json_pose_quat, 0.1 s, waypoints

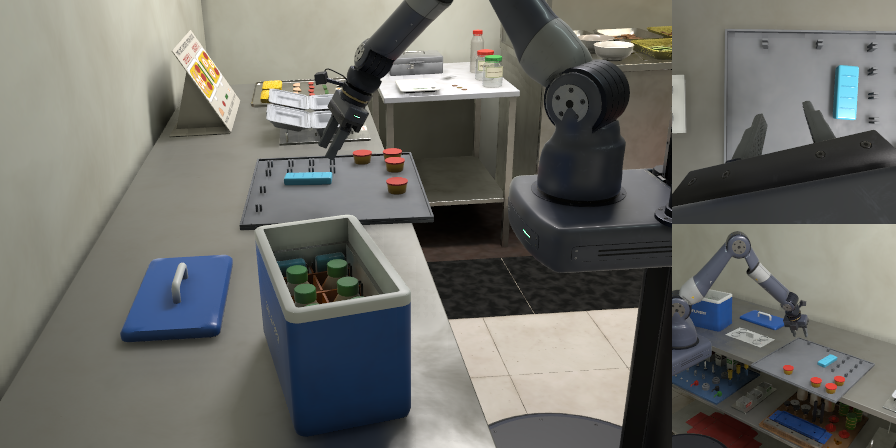R 499 -363 139, 48 -4 -88, 22 -96 17, 50. Base. Camera 541 1224 629, -3 -92 -39, -100 5 -4
{"arm": {"position": [0.499, -0.363, 0.139], "rotation": [0.055, 0.960, 0.126, 0.243], "gripper": 0.050}, "base": [0.000, 0.000, 0.000]}

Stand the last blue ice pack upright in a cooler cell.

{"arm": {"position": [0.494, -0.460, 0.105], "rotation": [0.037, 0.960, 0.022, 0.278]}, "base": [0.000, 0.001, 0.000]}
